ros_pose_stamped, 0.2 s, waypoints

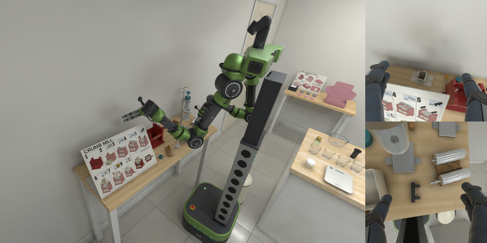R 355 -116 128, 27 -24 -93, -10 -97 22, 126, tips 0 -73 146, 12 72 147, -12 72 147. L 560 441 352, 81 2 -59, -2 -100 -7, 126, tips 0 75 145, 12 -74 147, -12 -74 147. Base. Camera -185 1181 981, 40 -75 -53, -84 -53 11
right_pose: {position: {x: 0.3545, y: -0.1157, z: 0.1278}, orientation: {x: 0.983, y: -0.033, z: 0.139, w: 0.119}}
right_gripper: {position: 0.1261}
right_thumb: {thumb_x: 0.0000, thumb_y: -0.0729, thumb_z: 0.1456}
right_index: {index_x: 0.0115, index_y: 0.0716, index_z: 0.1468}
right_middle: {middle_x: -0.0115, middle_y: 0.0716, middle_z: 0.1468}
left_pose: {position: {x: 0.5605, y: 0.4407, z: 0.3520}, orientation: {x: -0.892, y: 0.026, z: -0.451, w: 0.027}}
left_gripper: {position: 0.1261}
left_thumb: {thumb_x: 0.0000, thumb_y: 0.0752, thumb_z: 0.1454}
left_index: {index_x: 0.0115, index_y: -0.0741, index_z: 0.1465}
left_middle: {middle_x: -0.0115, middle_y: -0.0741, middle_z: 0.1465}
base: {forward: 0.0000, left: 0.0000, turn_left: 0.000}

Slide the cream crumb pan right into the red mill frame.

right_pose: {position: {x: 0.3265, y: 0.0277, z: 0.0969}, orientation: {x: 0.973, y: 0.000, z: 0.229, w: 0.013}}
right_thumb: {thumb_x: 0.0000, thumb_y: -0.0735, thumb_z: 0.1460}
right_index: {index_x: 0.0115, index_y: 0.0720, index_z: 0.1467}
right_middle: {middle_x: -0.0115, middle_y: 0.0720, middle_z: 0.1467}
left_pose: {position: {x: 0.5382, y: 0.4656, z: 0.3713}, orientation: {x: -0.888, y: -0.021, z: -0.459, w: 0.012}}
